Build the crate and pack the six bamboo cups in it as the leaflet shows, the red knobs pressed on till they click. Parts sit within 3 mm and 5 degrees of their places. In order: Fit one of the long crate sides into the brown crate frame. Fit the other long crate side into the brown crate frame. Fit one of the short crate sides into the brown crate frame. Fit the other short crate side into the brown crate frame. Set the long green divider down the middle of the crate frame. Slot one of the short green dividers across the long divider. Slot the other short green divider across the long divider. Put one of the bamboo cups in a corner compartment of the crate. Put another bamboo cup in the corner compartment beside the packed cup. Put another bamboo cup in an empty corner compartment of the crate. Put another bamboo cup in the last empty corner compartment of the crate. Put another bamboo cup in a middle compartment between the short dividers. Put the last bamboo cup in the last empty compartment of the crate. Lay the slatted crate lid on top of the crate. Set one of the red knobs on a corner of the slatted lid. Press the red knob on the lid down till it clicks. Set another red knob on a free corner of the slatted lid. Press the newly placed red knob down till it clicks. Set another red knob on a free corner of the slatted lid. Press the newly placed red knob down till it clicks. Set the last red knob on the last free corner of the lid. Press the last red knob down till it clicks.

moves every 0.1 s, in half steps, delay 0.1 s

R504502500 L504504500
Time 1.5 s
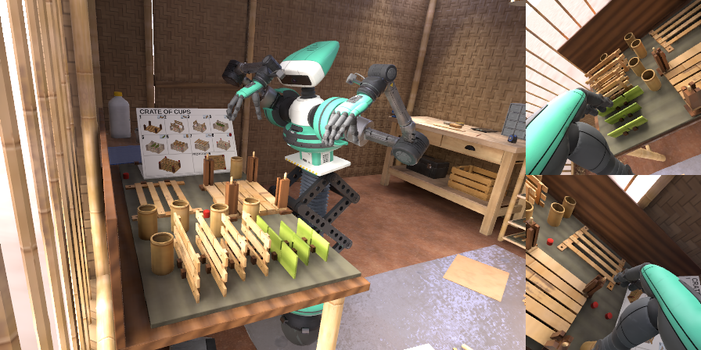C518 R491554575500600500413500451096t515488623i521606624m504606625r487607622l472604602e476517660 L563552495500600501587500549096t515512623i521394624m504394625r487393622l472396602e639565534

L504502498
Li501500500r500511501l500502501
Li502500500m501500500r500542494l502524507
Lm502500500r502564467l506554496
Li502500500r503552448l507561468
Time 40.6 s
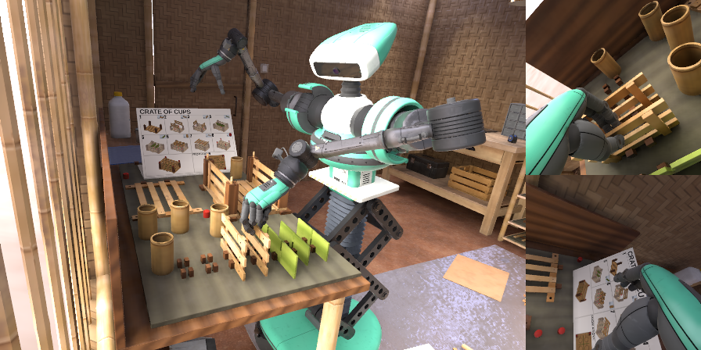C518 R451532588500600500400500510096t515488623i521606624m504606625r487607622l472604602e508536645 L505602445499600500591501542004t516461624i521443623m504441626r490460566l479461559e599525417

Lt501489496
Lt501487495m500505498
Lt501484495m501506497
Lt501483494m501508496
hold
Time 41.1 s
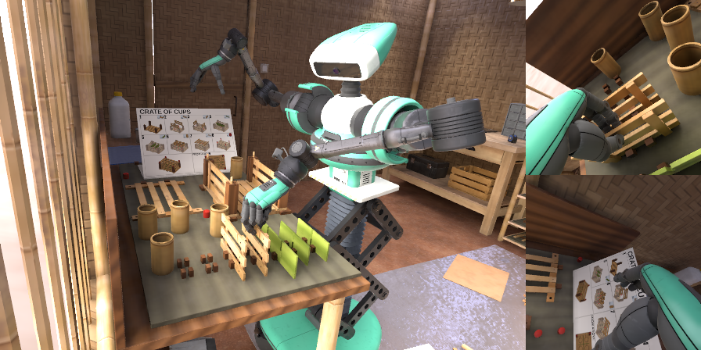C518 R451532588500600500400500510096t515488623i521606624m504606625r487607622l472604602e508536645 L505602445499600500591501542001t516460624i522444623m504443626r490460566l479461559e599525417

hold
L502494500
L502484500
L500476502
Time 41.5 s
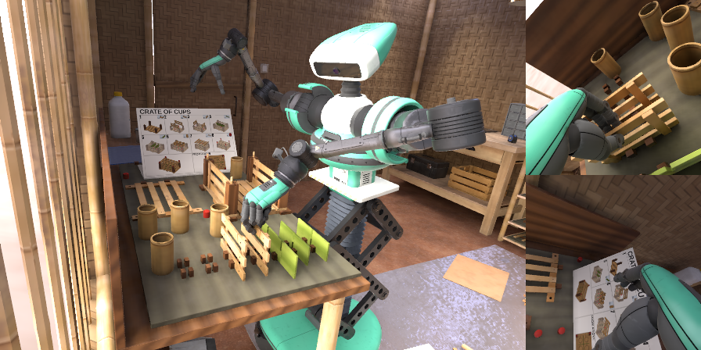C518 R451532588500600500400500510096t515488623i521606624m504606625r487607622l472604602e508536645 L505602445499600500591501542001t516460624i522444623m504444626r490460566l479461559e600525417

L500468502
L500446506498504500500
L499422516498512500500
L503406546498530498500
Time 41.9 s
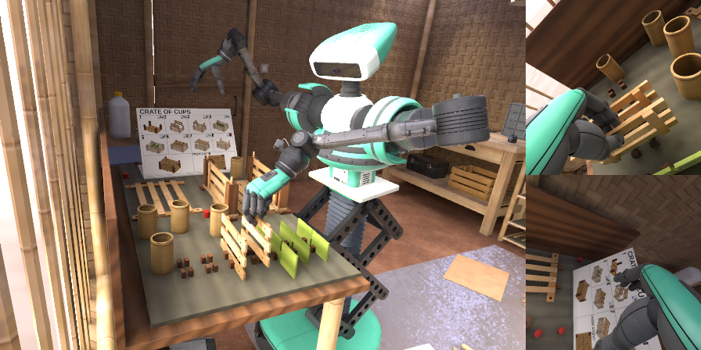C518 R451532587500600500400500510096t515488623i521606624m504606625r487607622l472604602e508536645 L505594445498600499591502541001t516460624i522444623m504444626r490460566l479461559e602522418

L504404574496548498500
L505420598494564498500e501472510
L506440610494572498500e488476509
L506458614494576498500e476476509
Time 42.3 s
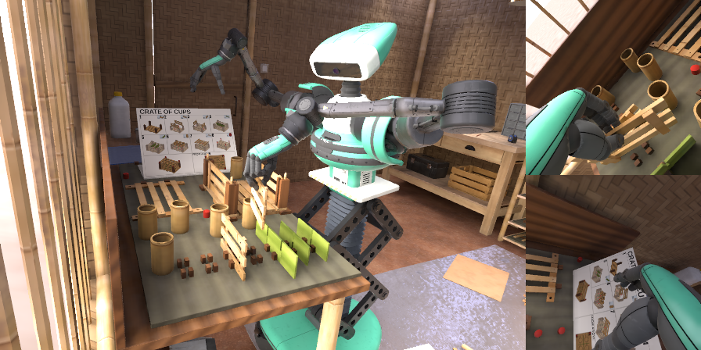C518 R451532588500600500400500510096t515488623i521606624m504606625r487607622l472604602e508536645 L506575459498600497599502511001t516460624i522444623m504444626r490460566l479461559e605516420

L506466614494578500500e465478512
L506470616494578502500e459478512
L508470616496578504500e449482515
L508472616496576504500e439488515
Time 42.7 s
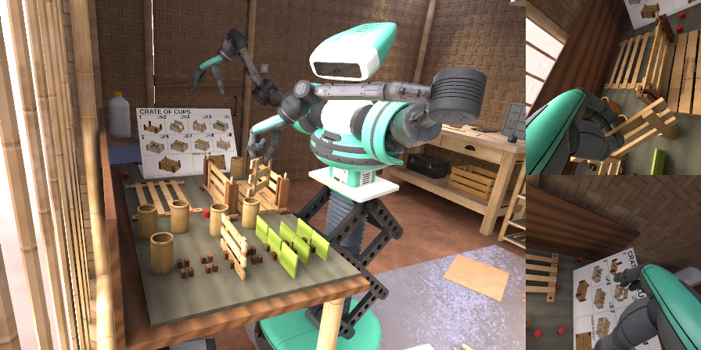C518 R451532587500600500400500510096t515488623i521606624m504606625r487607622l472604602e508536645 L507566482495600493590501457001t516460624i522444623m504444626r490460566l479461559e598511423

L506472612496574504500e431494516
L505480600498568504500
L505488584500556504500
L503506554500536502500
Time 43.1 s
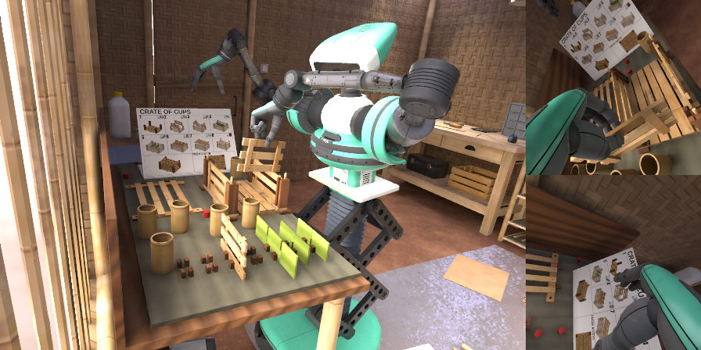C518 R451532588500600500400500510096t515488623i521606624m504606625r487607622l472604602e508536645 L508560505489599494556501417001t516460624i522444623m504444626r490460566l479461559e584509426

L501518526500518502500
L502518508
hold
L500504500502500500500
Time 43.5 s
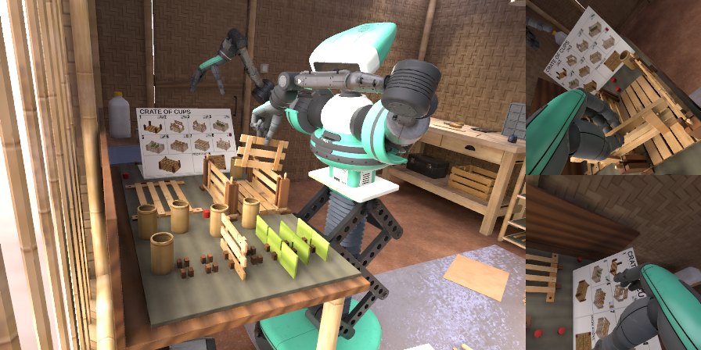C518 R451532588500600500400500510096t515488623i521606624m504606625r487607622l472604602e508536645 L509561512486599496541502409001t516460624i522444623m504444626r490460566l479461559e578510428

hold
hold
L500520498500500496500
L500540498500502494500
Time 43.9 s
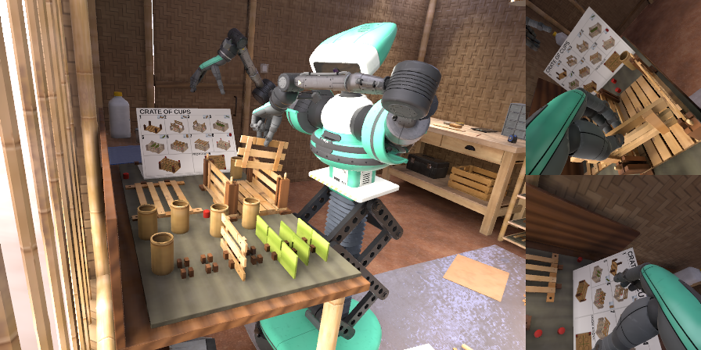C518 R451532588500600500400500510096t515488623i521606624m504606625r487607622l472604602e508536645 L508562512486599497541503409001t516460624i522444623m504444626r490460566l479461559e578510428

L498546498
L498542500
L500534500
L502526500502500498500
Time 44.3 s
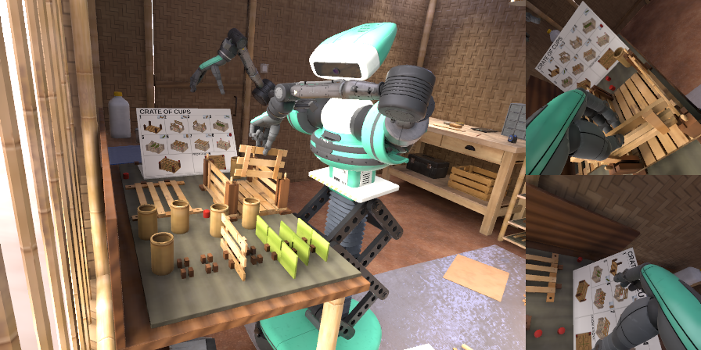C518 R451532587500600500400500510096t515488623i521606624m504606625r487607622l472604602e508536645 L508570512489599497540501408001t516460624i522444623m504444626r490460566l479461559e576512428

L498520498504500492500
L492520496505500486500
L488522495507500484500
L486526495507500486500
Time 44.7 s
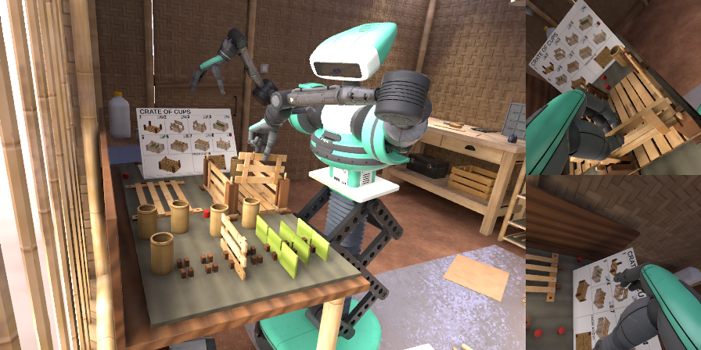C518 R452532588500600500400500510096t515488623i521606624m504606625r487607622l472604602e508536645 L508574512494600499540501409001t516460624i522444623m504444626r490460566l479461559e573515427

L490534495505500490500e486506505
L494544496
L496552498
L498560500
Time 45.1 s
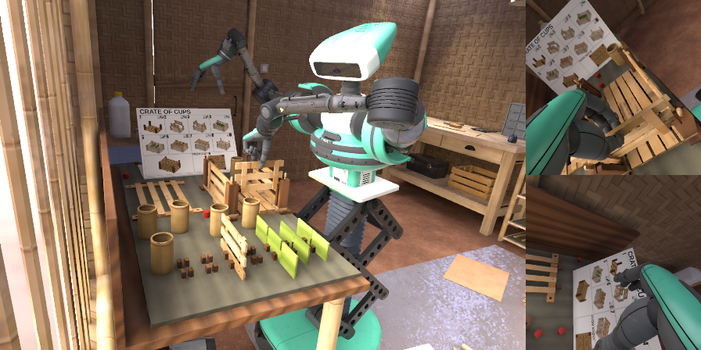C518 R451532587500600500400500510096t515488623i521606624m504606625r487607622l472604602e508536645 L506581511502600503540502409001t516460624i522444623m504444626r490460566l479461559e570518428

L500558500500500500500
L502552500
L500538500
L500526500
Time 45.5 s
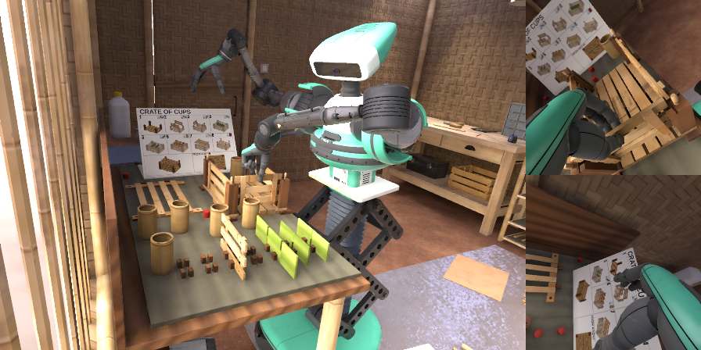C518 R451532587500600500400500510096t515488623i521606624m504606625r487607622l472604602e508536645 L506593511503600503540501409001t516460624i522444623m504444626r490460566l479461559e567522428

L500520500
L500516500
hold
hold
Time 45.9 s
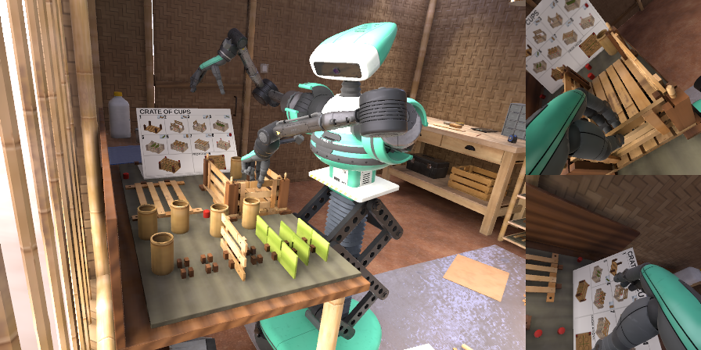C518 R451532588500600500400500510096t515488623i521606624m504606625r487607622l472604602e508536645 L506597511502600503540501409001t516460624i522444623m504444626r490460566l479461559e566523428

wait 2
Ri501500500r500492501l500499501
Ri502500500m501500500r500462496l502480507
Rm502500500r502437471l505448498
Ri502500500m502500500r502446450l507437471
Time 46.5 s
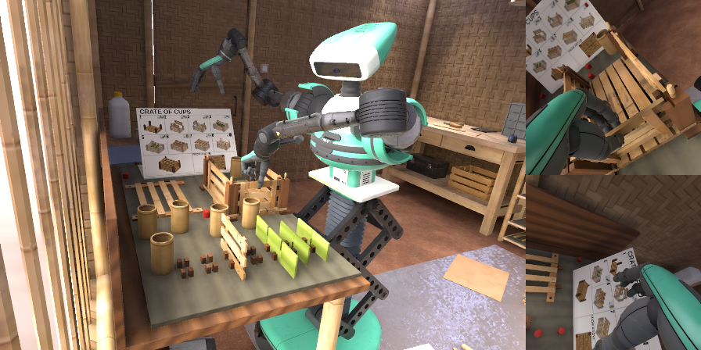C518 R451532588500600500400500510096t515488623i522605624m504606625r487582621l473592607e508536645 L506597511502600503540501409001t516460624i522444623m504444626r490460566l479461559e566523428

Rr502473451l505458452
Rr501495472
Rl500500482
hold
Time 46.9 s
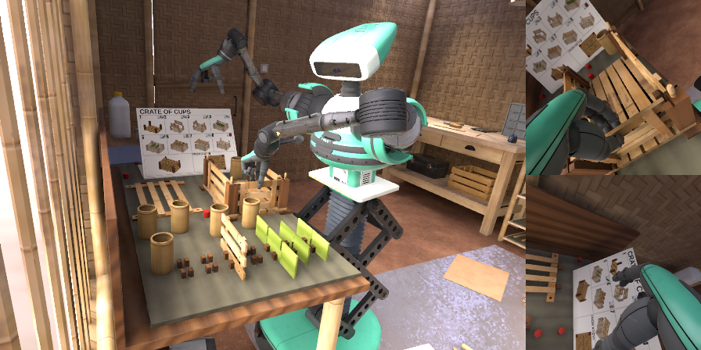C518 R451532588500600500400500510096t515488623i524605624m506606625r490540568l478539563e508536645 L506597511502600503540501409001t516460624i522444623m504444626r490460566l479461559e566523428

Rr500500499l501500498 Lt499498500i500504499m500501500
Lt500501500i500501500m500501500
Li500499500m500499500
Lt500500499i500498500m500498500
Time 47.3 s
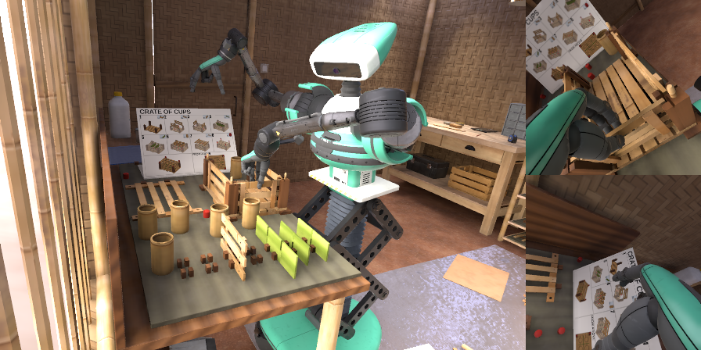C518 R451532588500600500400500510096t515488623i524605624m506606625r490540567l479539560e508536645 L506597511502600503540501409003t516462625i522444623m504443626r490460566l479461559e566523428

Lt500501500i500497500m500497500
Lt500502500i500497500m500497500
L502492500t500511500i500490501m500492499
L502474498i501490501m501493499
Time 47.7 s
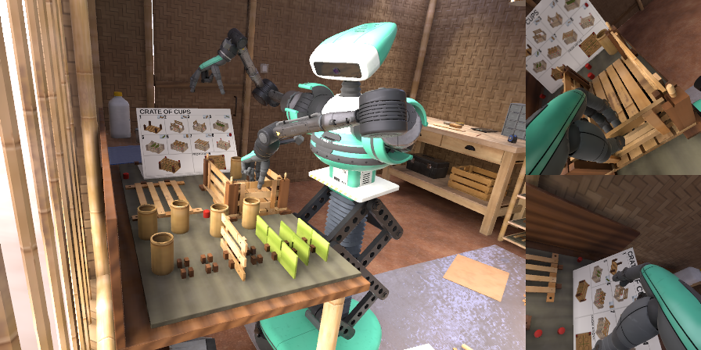C518 R451532588500600500400500510096t515488623i524605624m506606625r490540567l479539560e508536645 L506597511502600503540501409008t516463625i522440623m504440626r490460566l479461559e566523428

L505448488500494500500t499508499i501493501m502495499
L512420469500486500500t499503500i501498501
L525408445500474500500i500501501
L540412418500462500500i500503500
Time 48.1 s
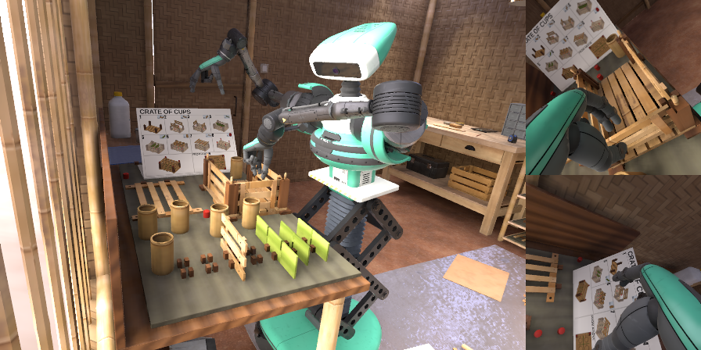C518 R451533588500600500400500510096t515488623i524605624m506606625r490540567l479539560e508536645 L507584506502600503547501412025t515473624i524431625m506434625r490460566l479461559e572519426

L549430399500454498500i500502500
L552446387498448498500
L554458381498446498500
L553462379498444498500
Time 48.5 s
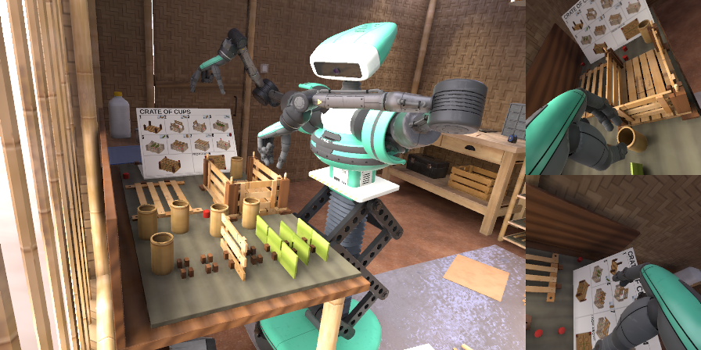C518 R451532587500600500400500510096t515488623i524605624m506606625r490540567l479539560e508536645 L517569485501600503574501432024t515473625i523433625m506434625r490460566l479461559e599516420

L553464379498444498500
L553464379498444498500
L555464377498444498500
L555464377498444498500
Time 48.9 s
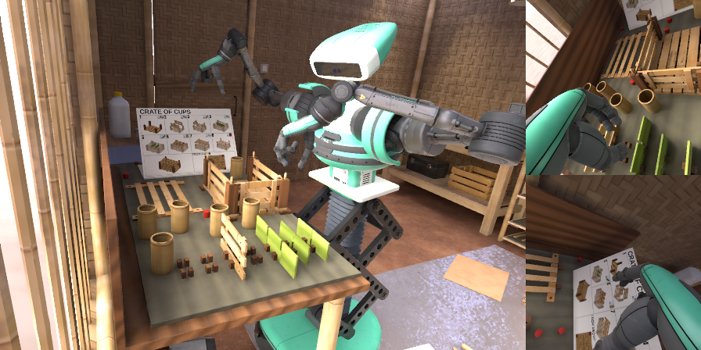C518 R451532588500600500400500510096t515488623i524605624m506606625r490540567l479539560e508536645 L528561460500600503594501466024t515473625i523433625m506434625r490460566l479461559e625530420

L553464377498444496500
L553464377496444496500
L553462377496444496500e525530511
L553462377498444498500e515518509
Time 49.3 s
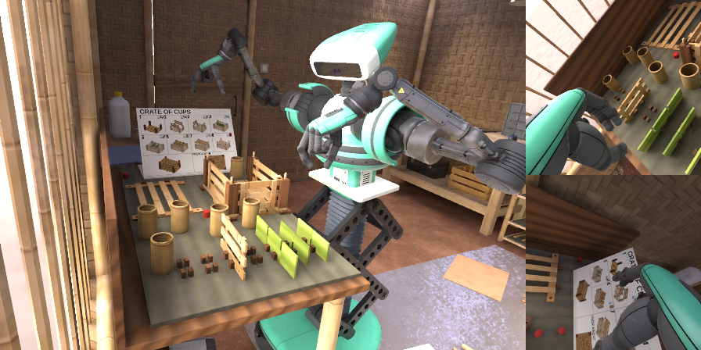C518 R451532588500600500400500510096t515488623i524605624m506606625r490540567l479539560e508536645 L539553435499600502600500505024t515473625i523433625m506434625r490460566l479461559e636545423

L550466387498446496500e506506504
L545470401498454496500e500498500
L534476422498464498500e502494500
L523486447498476498500
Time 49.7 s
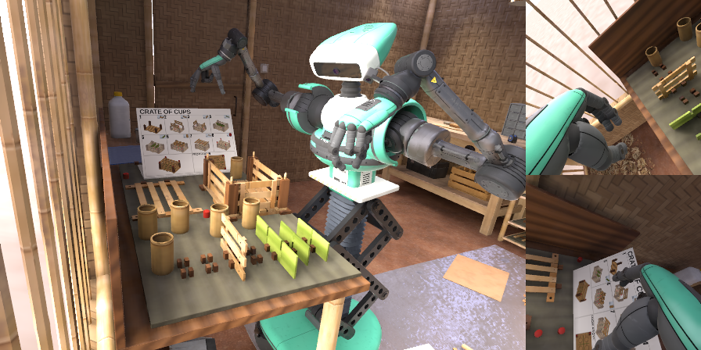C518 R451532587500600500400500510096t515488623i524605624m506606625r490540567l479539560e508537645 L549546413500600502592499539024t515473625i523433625m506434625r490460566l479461559e639549425

L512494469498486498500
L503498488
hold
L500502500
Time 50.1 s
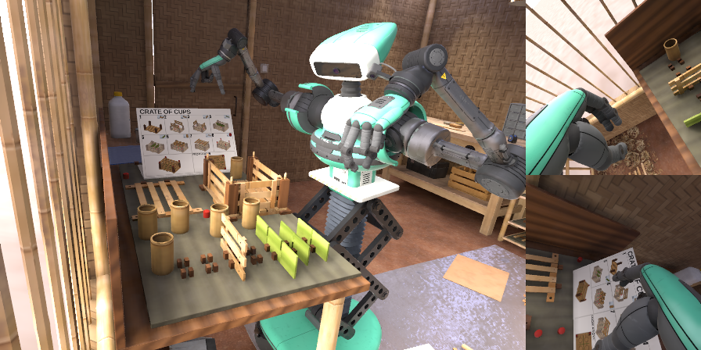C518 R451532588500600500400500510096t515488623i524605624m506606625r490540567l479539560e508536645 L551544407501600501588499547024t515473625i523433625m506434625r490460566l479461559e639549425

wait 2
R499502490496498500500
R499504474492496498500
R497504454486496499500
R498506434480494497500
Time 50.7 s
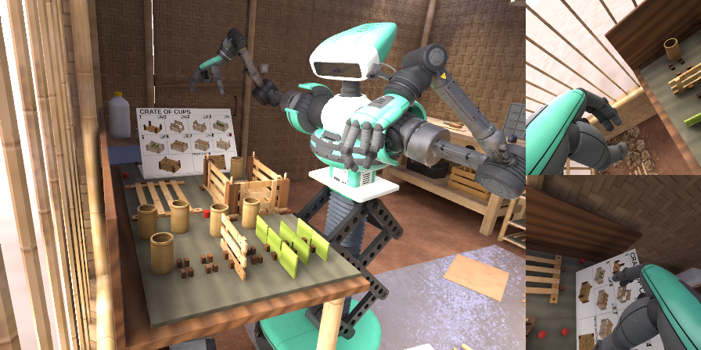C518 R451533585501600497400501509096t515488623i524605624m506606625r490540567l479539560e508536645 L551544407501600501588499547024t515473625i523433625m506434625r490460566l479461559e639548425

R503506416472492494500
R508506397465490490500
R518504381459490486500
R529504364453490479500
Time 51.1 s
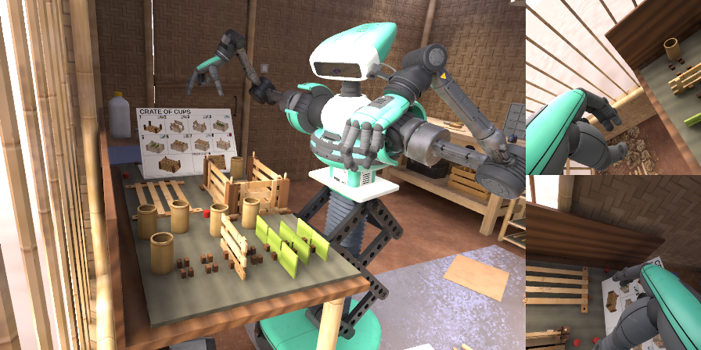C518 R452533567506598479400506502096t515488623i524605624m506606625r490540567l479539560e504534642 L551544407501600501588499547024t515473625i523433625m506434625r490460566l479461559e639548425

R542498351446492469500e470480468
R556492345442494459500e468478462
R569484342441498447500e466480458
R581478341440500433500e463484452
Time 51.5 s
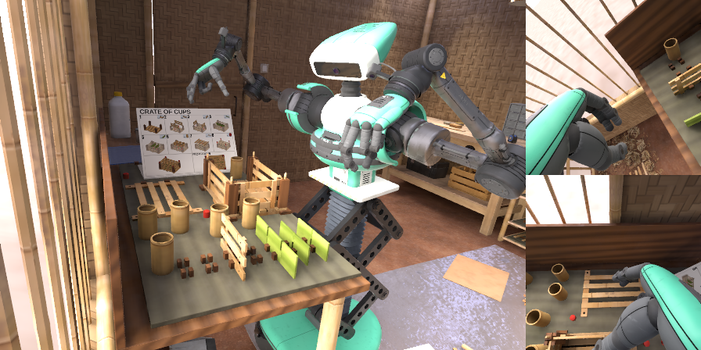C518 R461532536527580447404526491096t515488623i524605624m506606625r490540567l479539560e497530635 L551544407501600501588499547024t515473625i523433625m506434625r490460566l479461559e639548425

R588468343441504419500e463484448
R590460351445508405500e463488440
R586450359452512392500e462490434
R577448370459516380500e464496432
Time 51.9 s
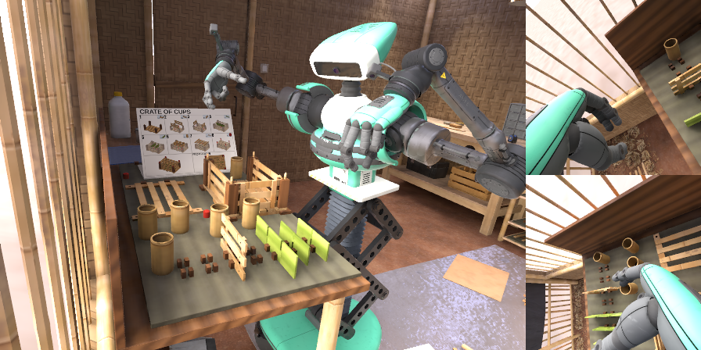C518 R480523502556529422430567474096t515488623i524605624m506606625r490540567l479539560e489527624 L551544407501600501588499547024t515473625i523433625m506434625r490460566l479461559e639548425

R563446376469518368500e468496430
R544458385478520359500e472496423
R524474389490522352500
R504492394498524346500
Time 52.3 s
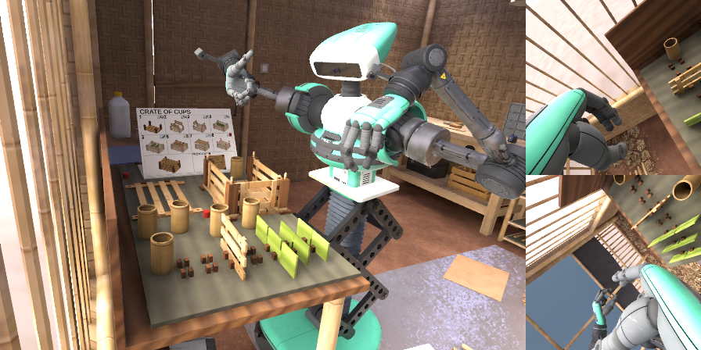C518 R493510476539462416504592460096t515488623i524605624m506606625r490540567l479539560e482527608 L551544407501600501588499547024t515473625i523433625m506434625r490460566l479461559e639549425

R489514400503526344500
R473528409506530347500
R456534420506536353500
R440532435502540360500
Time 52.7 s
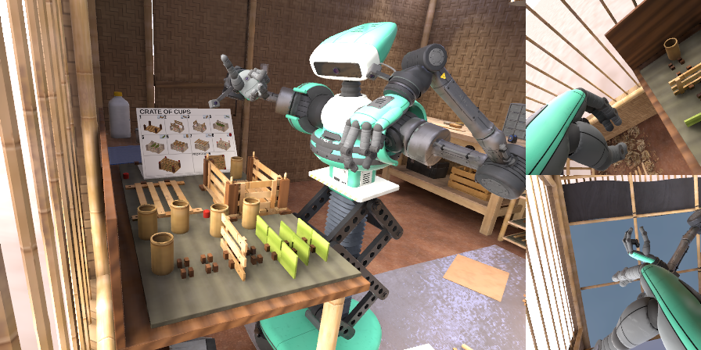C518 R489510455471457415577543452096t515488623i524605624m506606625r490540567l479539560e478529591 L551544407501600501588499547024t515473625i523433625m506434625r490460566l479461559e639548425

R431532452499546368500e503494440
R432534468497550374500e507488442
R441540479496552382500e509486445
R455552490494554388500e511486447
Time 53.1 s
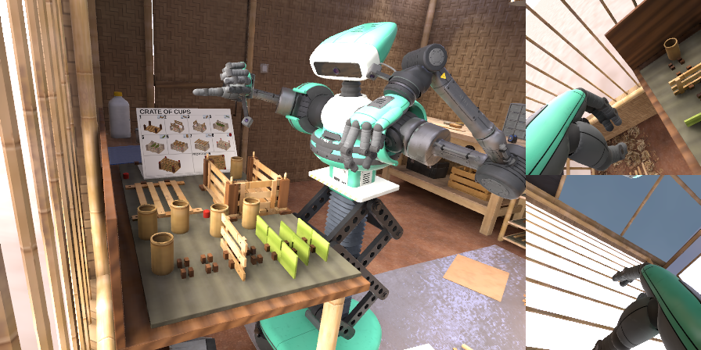C518 R474519444428511432562469428096t515488623i524605624m506606625r490540567l479539560e478528577 L551544407501600501588499547024t515473625i523433625m506434625r490460566l479461559e639548425

R470562498496556396500e513486449
R486564505497556404500e513490453
R501568512499554412500e515488453
R513566519502554422500e516492455
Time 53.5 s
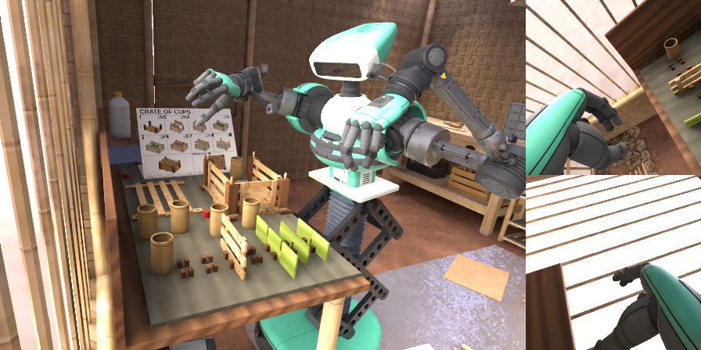C518 R468533444436565459495443418096t515488623i524605624m506606625r490540567l479539560e481527567 L551544407501600501588499547024t515473625i523433625m506434625r490460566l479461559e639548425

R521560523506552432500e516490461
R529558524509550439500e516492463
R533548526509546449500e516492465
R535540526510542457500e516490467
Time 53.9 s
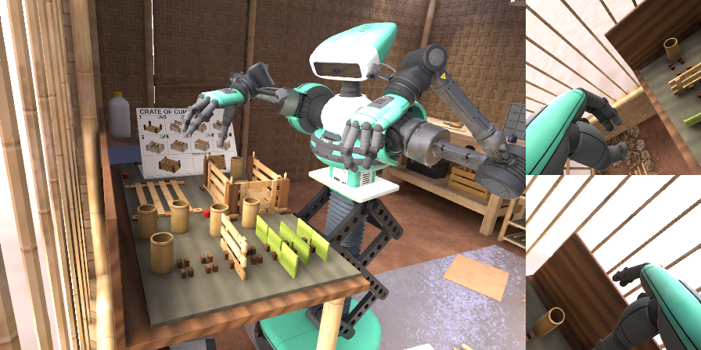C518 R473547449466592480440462429096t515488623i524605624m506606625r490540567l479539560e483526559 L551544407501600501588499547024t515473625i523433625m506434625r490460566l479461559e639549425

R535534526510538465500e515492473
R531530524510532471500e513496475
R527520521511526477500e511494483
R523518517509520481500
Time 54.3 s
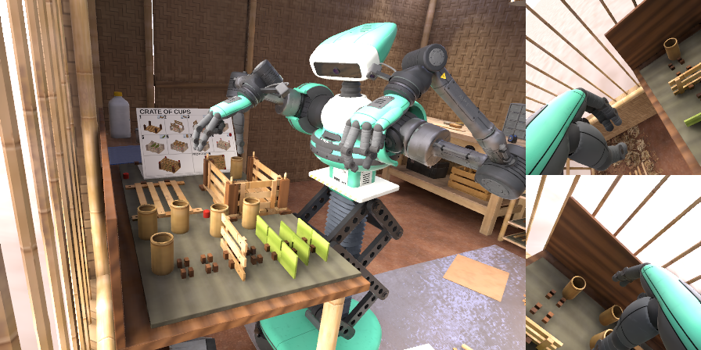C518 R481554455488599493416486448096t515488623i524605624m506606625r490540567l479539560e486526554 L551544407501600501588499547024t515473625i523433625m506434625r490460566l479461559e639548425

R519512513507514488500
R510508507504510494500
R504504504502504498500
hold
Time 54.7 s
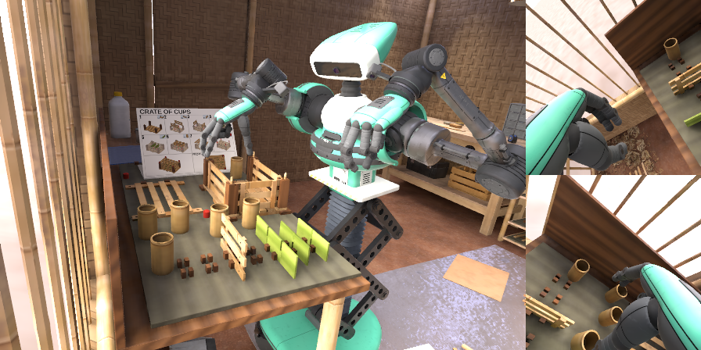C518 R485557458497600498409497458096t515488623i524605624m506606625r490540567l479539560e487526551 L551544407501600501588499547024t515473625i523433625m506434625r490460566l479461559e639548425

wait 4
R500502502
hold
hold
R503512490t500501500i500497501m500499500
R509526473t500506501i500490501m500493500
